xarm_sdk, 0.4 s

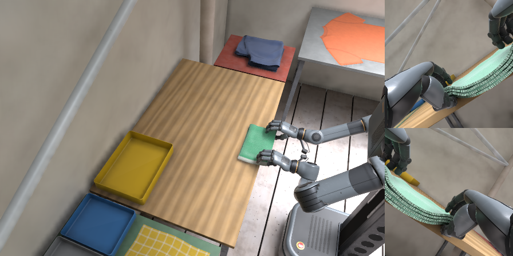R 494 -142 26, 75 0 -67, 67 0 75, 34, tips 17 21 124, 26 72 124, 6 71 124, -15 72 121. L 492 39 28, 75 1 -66, -66 -1 -75, 34, tips 17 -22 124, 26 -73 124, 6 -72 124, -15 -70 121. Base. Camera 479 953 1234, 25 -61 -75, -92 -38 0
right.set_servo_cartesian([494.1, -142.5, 25.5, 131.8, 0.0, 89.7])
right.set_gripper_position(299)
right.move_thumb(16.9, 21.3, 123.7)
right.move_index(25.8, 71.9, 124.3)
right.move_middle(5.6, 71.3, 124.3)
right.move_ring(-14.8, 71.7, 120.7)
left.set_servo_cartesian([492.4, 38.8, 27.8, -131.5, -0.2, -89.2])
left.set_gripper_position(297)
left.move_thumb(17.2, -22.3, 123.7)
left.move_index(25.9, -72.7, 124.2)
left.move_middle(5.6, -72.0, 124.2)
left.move_ring(-14.6, -70.0, 120.9)
base.move(0.0, 0.0, 0.0)

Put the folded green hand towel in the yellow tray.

right.set_servo_cartesian([488.9, -142.8, 19.2, 131.8, 0.0, 89.7])
right.set_gripper_position(176)
right.move_thumb(16.9, 28.9, 123.8)
right.move_index(25.6, 65.2, 124.3)
right.move_middle(5.6, 64.7, 124.3)
right.move_ring(-14.5, 64.6, 120.7)
left.set_servo_cartesian([487.0, 39.1, 21.8, -131.5, -0.2, -89.2])
left.set_gripper_position(189)
left.move_thumb(17.1, -29.0, 123.8)
left.move_index(25.7, -66.9, 125.2)
left.move_middle(5.6, -65.2, 125.3)
left.move_ring(-14.3, -61.2, 120.9)
